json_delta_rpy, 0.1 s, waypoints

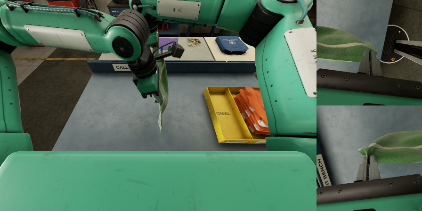R 616 2 1194, -1 -25 -97, -100 1 1, 4. L 364 -2 1196, 0 -29 -96, -100 1 -1, 3. Base. Head 0 56. Camera 127 1 1496, 56 0 -83, 0 -100 0

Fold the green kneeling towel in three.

{"right": {"position": {"x": 0.5, "y": 0.5, "z": 0.4}, "rotation": {"roll": 0.4, "pitch": -0.1, "yaw": -0.1}, "grip": 0.00}, "left": {"position": {"x": 0.2, "y": 0.0, "z": -0.2}, "rotation": {"roll": 0.0, "pitch": 0.0, "yaw": 0.1}, "grip": 0.00}, "base": {"forward": -0.1, "left": -0.4, "turn_left": 0.0}, "head": {"pan": 0.4, "tilt": 0.0}}
